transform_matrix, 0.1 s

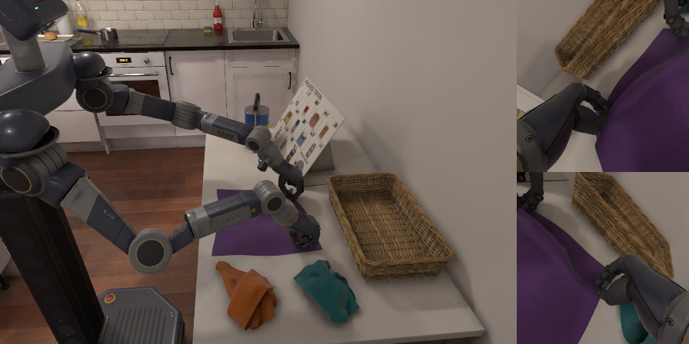R 687 -143 858, -2 0 -100, 97 22 -2, 2, tips 15 38 124, 24 55 125, 6 55 125, -10 40 66, -22 39 60. L 688 90 854, -1 0 -100, -97 23 1, 0, tips 17 -45 120, 24 -58 124, 6 -55 122, -9 -40 59, -21 -40 53. Base. Camera 499 -874 1604, 7 83 -55, 100 -8 0
right matrix: -0.222 0.975 -0.016 0.687 0.975 0.222 -0.004 -0.143 0.000 -0.016 -1.000 0.858; gripper: 0.002; thumb: 0.015 0.038 0.124; index: 0.024 0.055 0.125; middle: 0.006 0.055 0.125; ring: -0.010 0.040 0.066; little: -0.022 0.039 0.060
left matrix: -0.227 -0.974 -0.012 0.688 -0.974 0.227 -0.001 0.090 0.004 0.012 -1.000 0.854; gripper: 0.000; thumb: 0.017 -0.045 0.120; index: 0.024 -0.058 0.124; middle: 0.006 -0.055 0.122; ring: -0.009 -0.040 0.059; little: -0.021 -0.040 0.053
base: 0.000 0.000 0.000

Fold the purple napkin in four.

right matrix: -0.222 0.975 -0.017 0.686 0.975 0.222 -0.004 -0.143 0.000 -0.017 -1.000 0.857; gripper: 0.000; thumb: 0.015 0.041 0.124; index: 0.024 0.052 0.125; middle: 0.006 0.052 0.125; ring: -0.010 0.040 0.065; little: -0.021 0.039 0.059
left matrix: -0.227 -0.974 -0.019 0.686 -0.974 0.227 0.003 0.090 0.001 0.019 -1.000 0.850; thumb: 0.019 -0.067 0.109; index: 0.021 -0.042 0.119; middle: 0.005 -0.045 0.117; ring: -0.009 -0.041 0.057; little: -0.021 -0.041 0.052
